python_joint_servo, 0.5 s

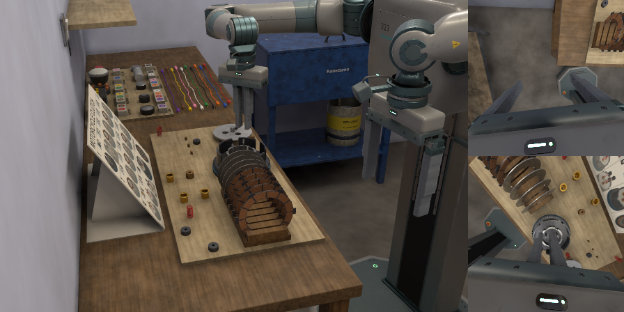R joints 82 44 -79 127 -91 98 45, 479 -189 982, 0 0 -100, 61 -79 0, 16. L joints -27 121 27 124 112 -73 45, 455 391 1080, 0 0 -100, 0 -100 0, 128. Torso joints 717. Base. Camera 1021 976 1552, -36 -81 -46, -91 41 -2
right.servo_j([1.438, 0.773, -1.372, 2.218, -1.588, 1.709, 0.781])
right.gripper.move(0.016)
left.servo_j([-0.463, 2.110, 0.478, 2.165, 1.951, -1.272, 0.787])
left.gripper.move(0.128)
torso.move(0.717)
base.move(0.000, 0.000, 0.000)

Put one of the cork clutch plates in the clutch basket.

right.servo_j([1.478, 0.516, -1.383, 2.051, -1.586, 1.732, 1.298])
left.servo_j([-0.466, 2.108, 0.476, 2.169, 1.946, -1.268, 0.790])
torso.move(0.720)
